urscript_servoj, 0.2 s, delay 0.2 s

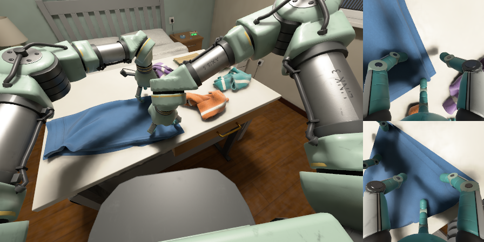R joints 116 12 -114 121 -128 72 75, 466 20 864, 44 16 -88, -83 -30 -47, 76, tips 0 -46 147, 40 23 146, -39 22 146. L joints 101 10 -104 65 -117 95 45, 651 72 860, 23 8 -97, 91 33 24, 76, tips 0 46 146, 39 -23 146, -40 -23 147. Torso joints 225. Base. Head -8 48. Camera 104 -11 1259, 66 -9 -75, -14 -99 0
servoj([2.0207, 0.2181, -1.9928, 2.1186, -2.2348, 1.2618, 1.3138]) # right
rq_move(119) # right
set_thumb([0.000, -0.046, 0.147]) # right
set_index([0.040, 0.023, 0.146]) # right
set_middle([-0.039, 0.022, 0.146]) # right
servoj([1.7647, 0.1800, -1.8187, 1.1268, -2.0458, 1.6626, 0.7876]) # left
rq_move(119) # left
set_thumb([0.000, 0.046, 0.146]) # left
set_index([0.039, -0.023, 0.146]) # left
set_middle([-0.040, -0.023, 0.147]) # left
set_torso([0.225])
set_base([0.000, 0.000, 0.0000])
set_head([-0.1406, 0.8363])

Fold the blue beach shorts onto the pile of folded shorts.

servoj([2.0010, 0.2137, -2.0037, 2.1176, -2.2614, 1.2601, 1.3281]) # right
rq_move(118) # right
set_thumb([0.000, -0.046, 0.146]) # right
set_middle([-0.040, 0.023, 0.146]) # right
servoj([1.7492, 0.1813, -1.8202, 1.1285, -2.0518, 1.6499, 0.7973]) # left
rq_move(118) # left
set_thumb([0.000, 0.046, 0.147]) # left
set_index([0.040, -0.023, 0.146]) # left
set_base([0.000, 0.000, -0.0001])
set_head([-0.1419, 0.8360])
